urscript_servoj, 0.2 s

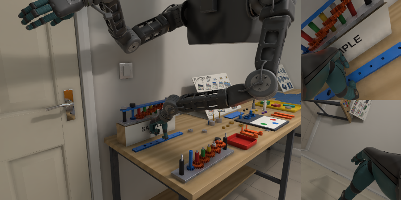R joints 63 11 -46 79 0 -80 -29, 744 -135 534, 53 -72 -44, 75 64 -15, 96, tips 15 -12 123, 21 106 124, 4 106 125, -13 107 122. L joints 19 9 -75 80 40 -44 -31, 267 -146 21, 0 0 -100, 1 100 0, 25, tips 16 -19 106, 16 -74 107, 7 -43 75, -10 -40 66. Torso joints 634. Base. Camera 923 579 451, -62 -75 -23, -77 64 -2
servoj([1.1025, 0.1849, -0.7961, 1.3839, -0.0044, -1.3903, -0.5124]) # right
rq_move(0) # right
set_thumb([0.015, -0.012, 0.123]) # right
set_index([0.021, 0.106, 0.124]) # right
set_middle([0.004, 0.106, 0.125]) # right
set_ring([-0.013, 0.107, 0.122]) # right
servoj([0.3279, 0.1557, -1.3058, 1.3940, 0.6918, -0.7601, -0.5421]) # left
rq_move(190) # left
set_thumb([0.016, -0.019, 0.106]) # left
set_index([0.016, -0.074, 0.107]) # left
set_middle([0.007, -0.043, 0.075]) # left
set_ring([-0.010, -0.040, 0.066]) # left
set_torso([0.634])
set_base([0.000, 0.000, 0.0000])

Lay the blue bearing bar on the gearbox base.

servoj([0.3273, 0.1348, -1.3127, 1.3263, 0.7146, -0.7190, -0.5785]) # left
rq_move(189) # left
set_index([0.016, -0.075, 0.107]) # left
set_base([0.000, 0.000, -0.0001])
